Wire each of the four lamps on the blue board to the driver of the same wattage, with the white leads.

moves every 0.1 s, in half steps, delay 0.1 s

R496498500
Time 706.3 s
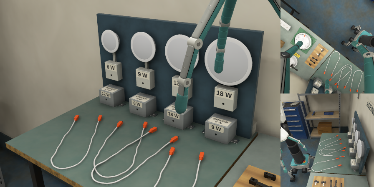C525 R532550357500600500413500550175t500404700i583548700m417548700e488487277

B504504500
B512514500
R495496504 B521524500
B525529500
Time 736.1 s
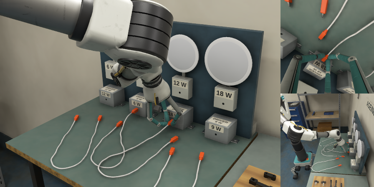C525 R518637488527589538416502554010t500484698i506505698m493506698e496534377

R488494489515500490500t500498500i503500500m498500500
R486484485512500491500t500494500i509504501m491504500
R482472483508500493500t500494501i509504501m489505500
R480458475t500497501i507504501m492503501e516480465
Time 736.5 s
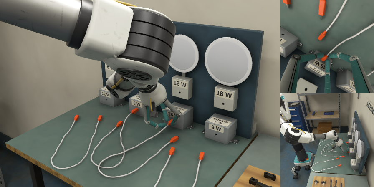C525 R517636487531585543416503554021t500479698i512507698m487509698e497536373

R483450465500498500500t500500501i502501501m499500501
R501448447487494506500t500503501i500500501
R521456431477490512500t500500501i501501500m499500500
R543466421467488518500t500508498i490494497m510494497
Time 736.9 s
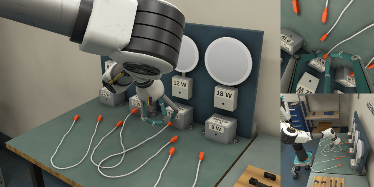C525 R516629481530586542415503553026t500479700i516509699m483510699e500532367

R554478418463486520500t500502500i499500500m501499500
R559482418462484522500t500508498i492495498m509495498
R560486419461484524500t500498501i505503502m496502502
R561488418459484523500
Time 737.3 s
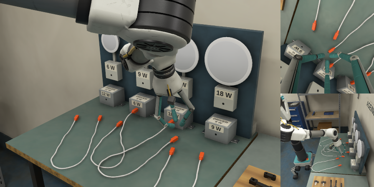C525 R524626467517595526411504545013t500486698i510506698m490506698e503521363

R560494419461484524500
R557510422465484521500
R551528428472486516500m499501500e494504538
R539540441480490511500
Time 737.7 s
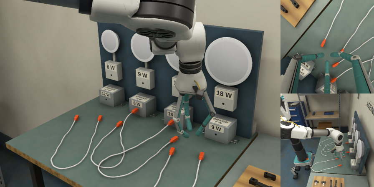C525 R534627452504600507407501537023t500482699i516509700m485509700e504517366

R526538459
R511526476
R502512489498500499500
hold
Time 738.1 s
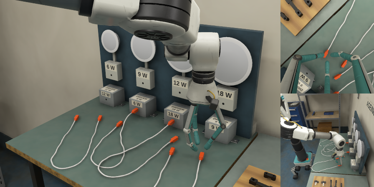C525 R538633446500600500406500534024t500482699i516509700m484509700e503519370

R498498499
hold
hold
R496508500
R496518500
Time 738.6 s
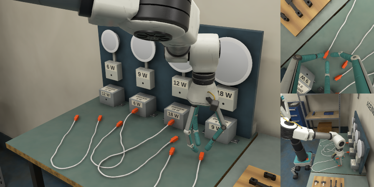C525 R539634445500600500406500534024t500482699i516509700m484509700e503519370

R496532500500498500500
R496538500
R496536500
R496528500
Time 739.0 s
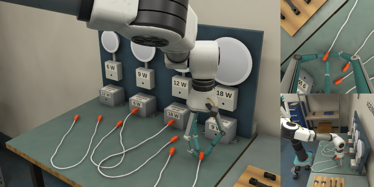C525 R538640446500600500406500533024t500482699i516509700m484509700e502523372

R498516499
hold
hold
Rt500503500i498498500m502498500
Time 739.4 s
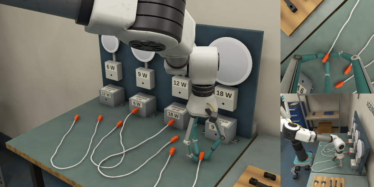C525 R538642446500600500406500533024t500482699i516510699m484509700e501524373

Rt500505500i496497500m504497500
Rt500505500m504497500
Rt500505500i496498500m504497500
Rt500500499i495498500m501500500
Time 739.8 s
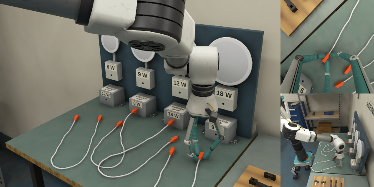C525 R538642446500600500406500533017t500486700i513507700m487508700e501524373

Rt500502499i498499499m503498499
R497500498503500499500t500505498i496497498m506496497
R497500494515500495500t500506499i498497499m506496498
R494500490529500489500i498497499m504496499
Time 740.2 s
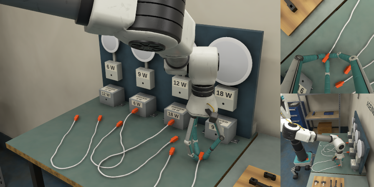C525 R538642446501600502406500533013t500487699i511507699m489507699e501524371

R493500484541500485500m502496499
R493502484547500483500
R492504486549500482500
R493504489551500483500
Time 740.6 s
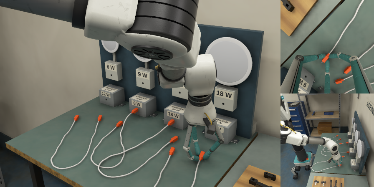C525 R539642445510596525406501534013t500487700i509507698m489507699e503523354

R491506488552500482500i501496501
R490506490551500483500
R487506490547498486500
R488506493542498487500
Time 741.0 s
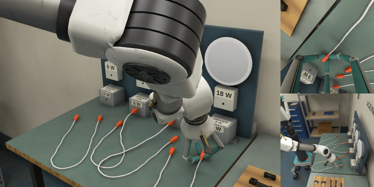C525 R539642445518586547406501535012t500486700i508506697m489506699e502525342

R488506493537496489500
R491508492526498492500e469552454
R492506493e480534475
Ri505499501m501496499
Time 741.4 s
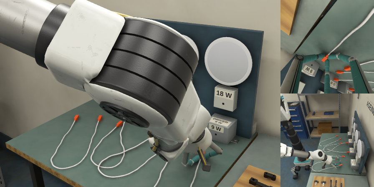C525 R538642445523575562406501534010t500486700i506505697m489506699e497533331

hold
hold
hold
R496488500t500510496i505497501m504496498
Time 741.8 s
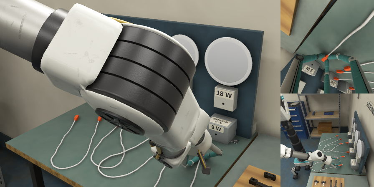C525 R538642445523574563406500534010t500485700i505505697m489505699e496534330

R496476502499500502500t500516494i500492500m512492495
R502464513493506505500t500522491i491487496m519487491
R508460523486514508500t500522491i486484493m517484491e526456536
R514470531477520512500m514483492
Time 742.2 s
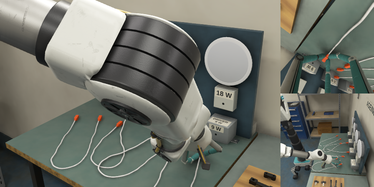C525 R539638447523576560407499536007t500487699i507505698m495506697e499529332

R512484535470524515500t500515495i495490497m504488497
R512490539468526516500t500516494i494489496m505487496
R514494540465526517500t500518493i492487495m508485495
R518494545468524516500t500521491i490486493m510483493
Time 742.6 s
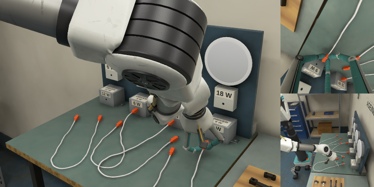C525 R542637452523587544413499549007t500487699i507505698m494506698e502526345

R520496549471520513500i489485493m511483492
R520496546479514509500i490485494m511483493
R519496539487510506500t500519493i495488496m507485495
R514496524t500516495i499490498m502488497
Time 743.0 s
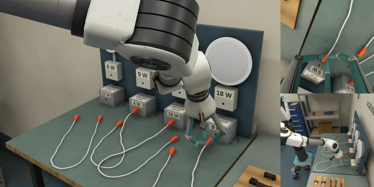C525 R546637458521593530418500557007t500486699i507504697m494505697e502526360

hold
Ri498490498
Rt500519493
hold
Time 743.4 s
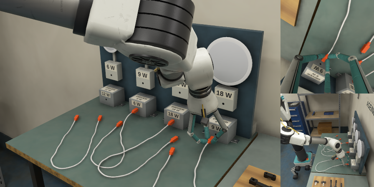C525 R547637460520594529418500558008t500486699i508504698m493505697e502526362

hold
R500498507501500498500t500518494i497490497
R505500515502502497500
R506500517
R505498515
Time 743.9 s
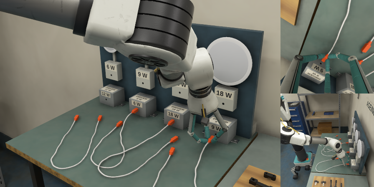C525 R548638461521593529419500558008t500486699i508504698m493505697e502527364

R504496509502500497500
R502494504505500496500
R500496504
R500494504505500496500
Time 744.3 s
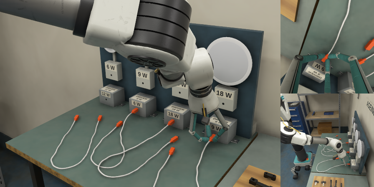C525 R549638463523593530419501558008t500486699i508504698m493505697e501528365

Rt500519493i495489497m503487497
R499496502t500521492i493487496m505486496
Rt500522491i491486494m507484494
Rt500523491i490485494m508483494
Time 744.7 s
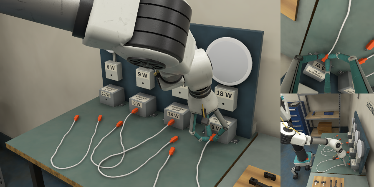C525 R549638463524592532419501558008t500486699i508504698m494505698e501528364

hold
Ri491485494m507483494
R499496502503500499500t500538482i479478487m519476487
R499494502t500546475i468472478m530470478
R501494503504500498500t500547474i467472477m531469477
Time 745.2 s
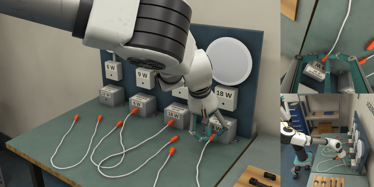C525 R549638463524592532419501558006t500487698i506504697m495505697e501528363

R501494505t500541479i468471478m530468478
R504492509i469470478
R505492512
R508490514i470470478m528467478
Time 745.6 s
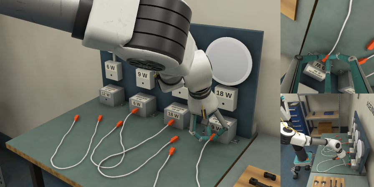C525 R550638464525591533419501559005t500487698i506504697m496505697e501528364

R507490516
R507490516i470471479m526467479
hold
R500492507
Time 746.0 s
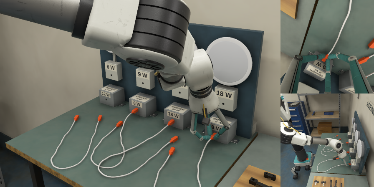C525 R550637465525591533419501559005t500487698i507503697m497505697e501529365

R499494502t500542479m524467480
R495494497
R494496494i470471480m523466480
R492496493
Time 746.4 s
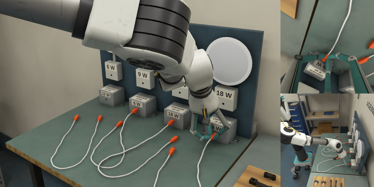C525 R550637464525591533419501558005t500487698i506503697m496505697e501529364

hold
Rt500539481i477474484m519468483
Rt500543478i473471480m524466479
hold
hold
